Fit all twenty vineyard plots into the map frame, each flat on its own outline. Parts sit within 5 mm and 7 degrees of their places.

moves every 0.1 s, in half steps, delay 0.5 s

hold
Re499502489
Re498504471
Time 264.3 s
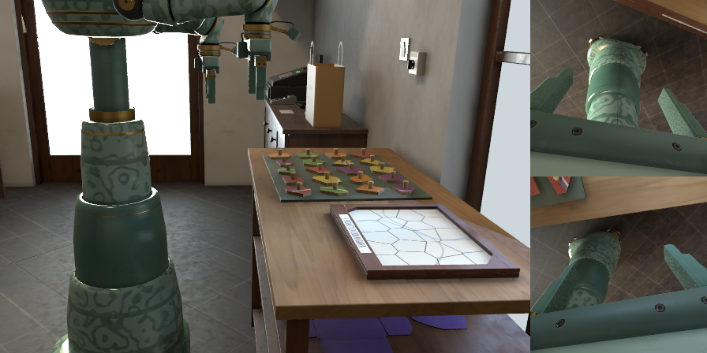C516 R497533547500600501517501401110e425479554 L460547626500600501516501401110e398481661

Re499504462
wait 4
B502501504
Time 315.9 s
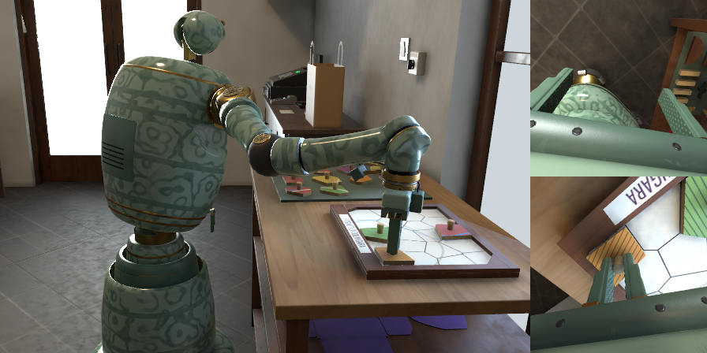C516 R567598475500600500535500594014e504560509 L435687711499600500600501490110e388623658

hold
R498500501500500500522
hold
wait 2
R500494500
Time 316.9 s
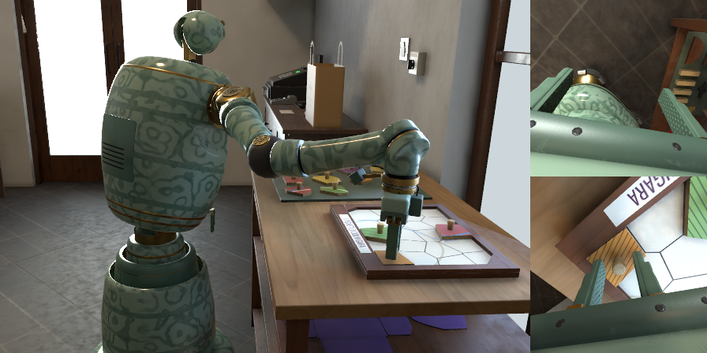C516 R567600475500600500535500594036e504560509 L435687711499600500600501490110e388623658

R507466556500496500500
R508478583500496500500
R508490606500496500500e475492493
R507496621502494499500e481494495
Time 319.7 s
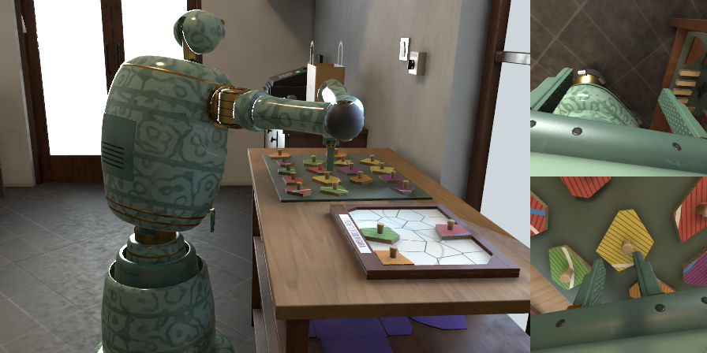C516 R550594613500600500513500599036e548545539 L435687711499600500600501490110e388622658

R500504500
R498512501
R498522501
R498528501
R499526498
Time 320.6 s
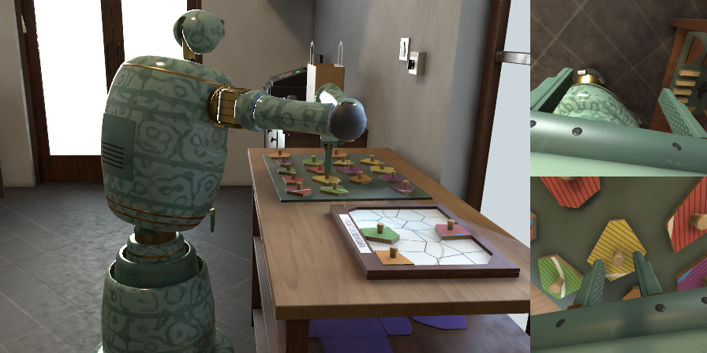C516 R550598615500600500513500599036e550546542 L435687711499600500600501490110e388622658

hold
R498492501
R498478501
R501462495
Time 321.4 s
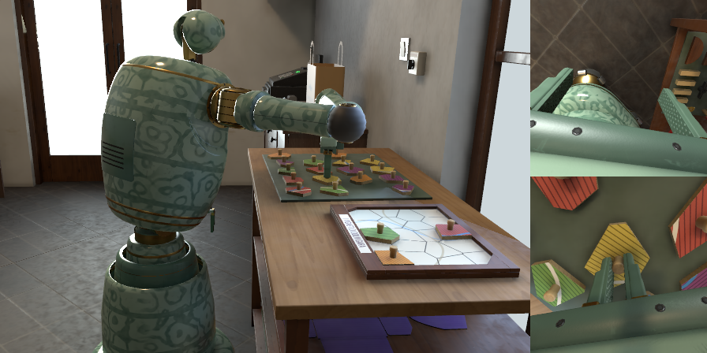C516 R549601615500600501513499599014e550547542 L435687711499600500600501490110e388622658

R532486399499508498500
R534496386500508500500e417500419
R535500379498508501500e415508427
R535500379497508499500e418510441
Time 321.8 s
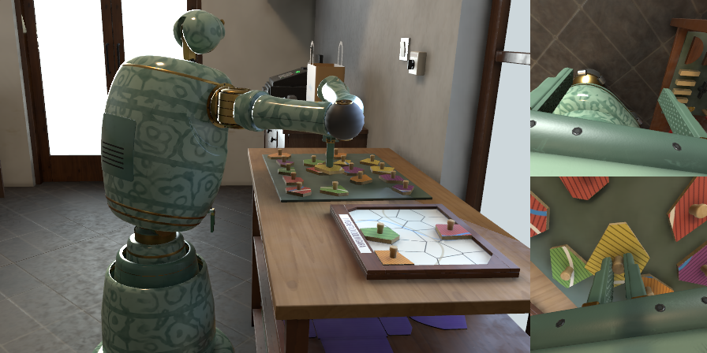C516 R551591611500600501514499599014e548545539 L435688711499600500600501490110e388622658

R534500377499508498500
R532500378499508498500
R532500378498508501500
R531500376498508501500e449512479
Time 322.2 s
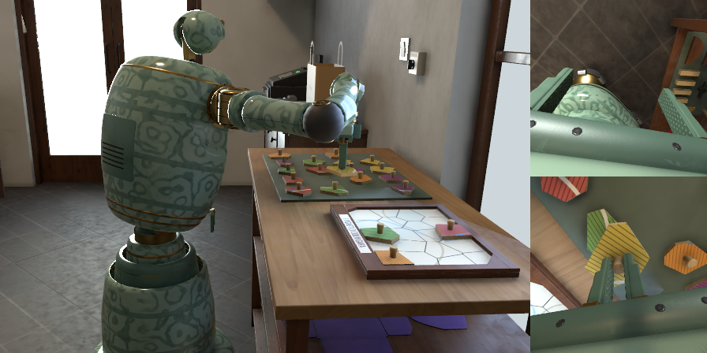C516 R558588589500600502519498598014e534543523 L435688711499600500600501490110e388622658

R528500376497508499500e453518483
R526500377499508498500e464518489
R526498377497508499500e475518493
R525498375497508499500
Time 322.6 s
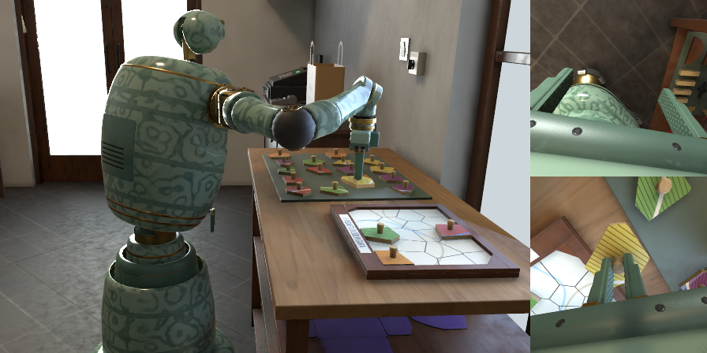C516 R565588564500600501525499597014e517545512 L435687711499600500600501490110e388622658

R523500374497508499500
R521500375499508498500
R520500378497508499500e515518505
R520500378497508499500
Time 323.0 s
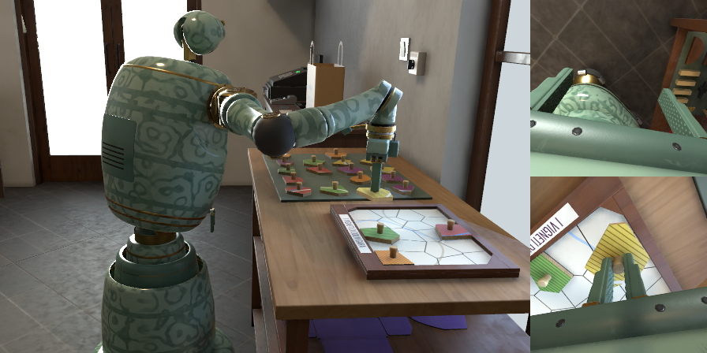C516 R571588538500600502530499595014e507548509 L435687711499600500600501490110e388623658

R519502376497508499500
R517504384497508499500
R514506403497506499500
R510508428497504499500
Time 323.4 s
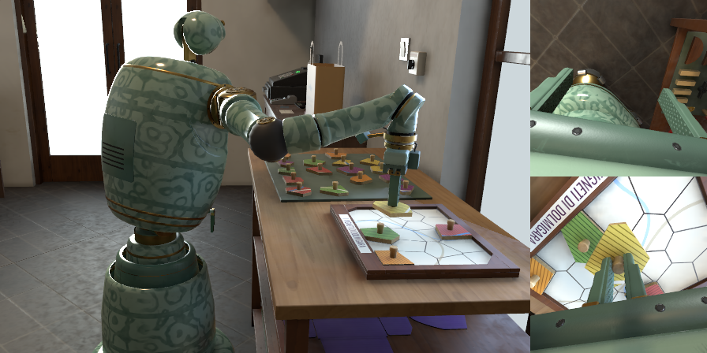C516 R576588512500600502536498593014e505551508 L435687711499600500600501490110e388623658

R505510451497504499500
R503508473
R504508491
R503506498
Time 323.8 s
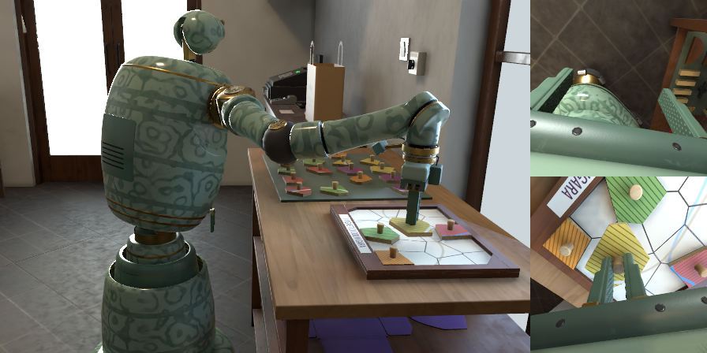C516 R579589487500600502541498591014e512553511 L435687711499600500600501490110e388622658

R503504501
hold
hold
hold
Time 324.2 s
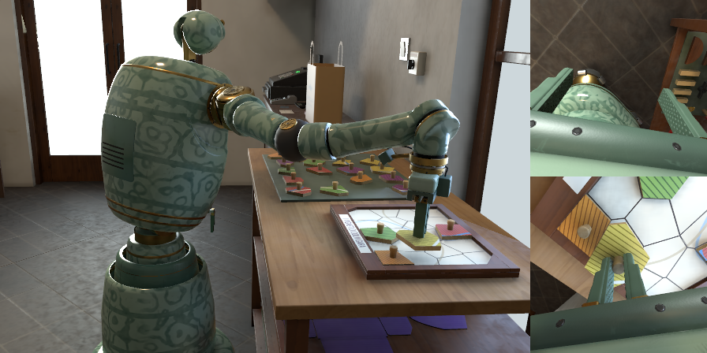C516 R580591478500600501543499590014e519552513 L435687711499600500600501490110e388622658

R500510500
R501518502497500499500
R500522500
R498520501
R500518500
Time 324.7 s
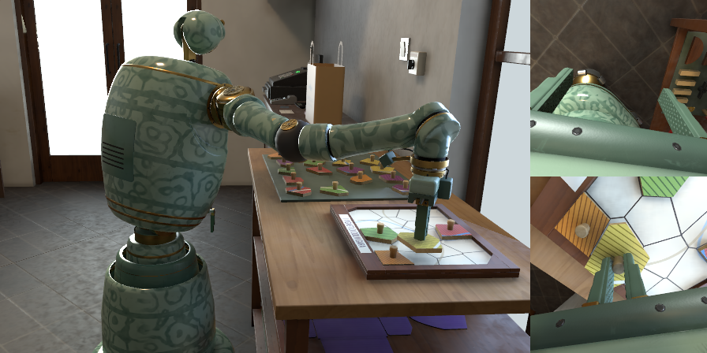C516 R581592478501600500543499590014e519553514 L435687711499600500600501490110e388622658

R500514500
R499510498
R499508498
R499508498
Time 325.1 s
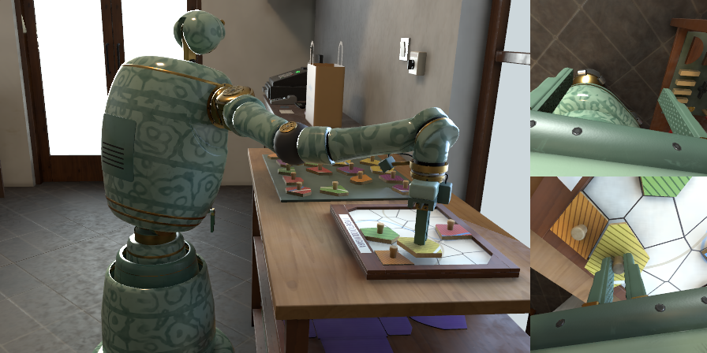C516 R581595478501600499543500590014e518554513 L435687711499600500600501490110e388622658

R499506498
hold
hold
R498500501500500500522
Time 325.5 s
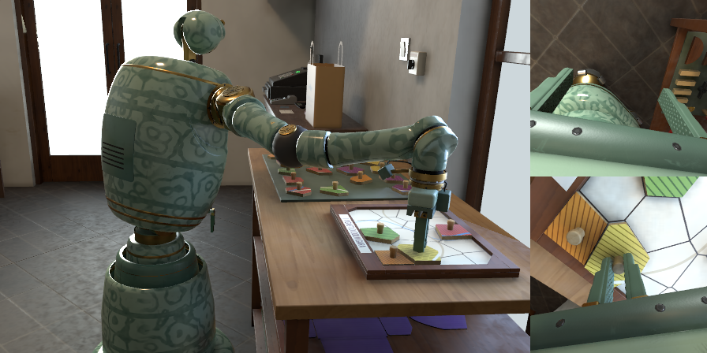C516 R581599478501600499543500590014e517556513 L435687711499600500600501490110e388622658

hold
hold
R499498498
R499492498e505502501
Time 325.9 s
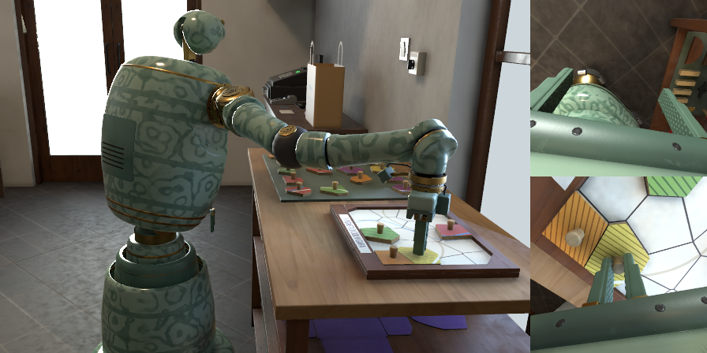C516 R581600478501600499543500590014e517556513 L435687711499600500600501490110e388622658

R500484500e504500502
R499472505e500494500
R497460515500498500500e495490496
R494460533
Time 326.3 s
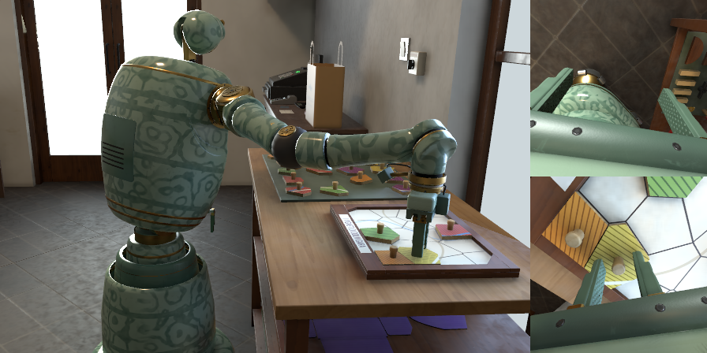C516 R581600478501600499543500590036e517556513 L435687711499600500600501490110e388622658

R489466557
R483478583500498500500
R479488609
R475496625503498501500
